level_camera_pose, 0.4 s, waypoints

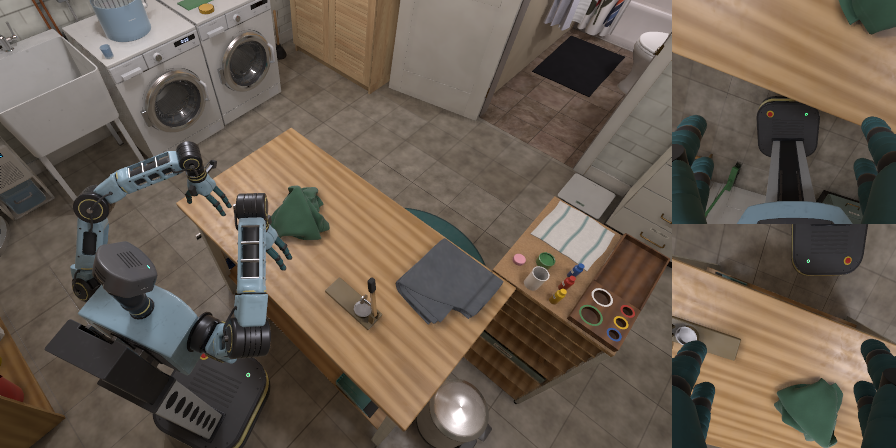R -197 981 576, 0 100 0, -92 0 39, 112, tips 19 -66 131, 19 66 131, -19 66 131, -19 -66 131. L -425 1066 824, 0 100 0, 92 0 -39, 112, tips 19 66 131, 19 -66 131, -19 -66 131, -19 66 131. Base. Camera 1334, 0 82 57, 100 -1 0
R451745394500600500408500539112t500500500i500500500m500500500r500500500 L394766456500600500592500461112t500500500i500500500m500500500r500500500 B500500500

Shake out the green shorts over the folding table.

R451745393 L394766455 B508505489
